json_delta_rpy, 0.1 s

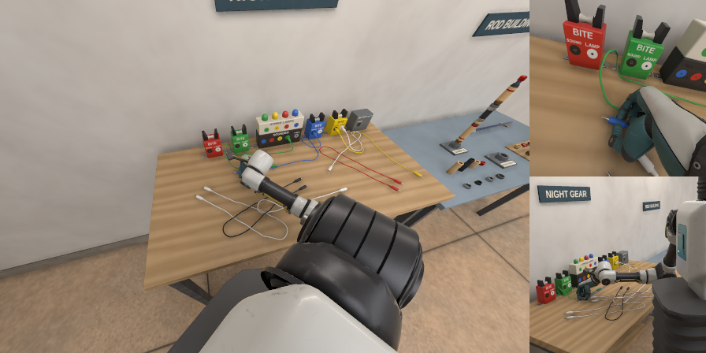R 475 -437 -4, 30 25 -92, 66 -76 0, 0, tips 18 35 106, 19 56 107, 7 44 72, -9 40 64, -21 40 58. Base. Head -51 49. Camera 49 -66 627, 40 -51 -76, -78 -62 1

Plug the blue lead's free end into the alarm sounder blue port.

{"arm": {"grip": 0.01, "middle": {"middle_x": 0.0, "middle_y": 0.0, "middle_z": -1.2}, "ring": {"ring_x": 0.0, "ring_y": 0.0, "ring_z": -1.2}}}
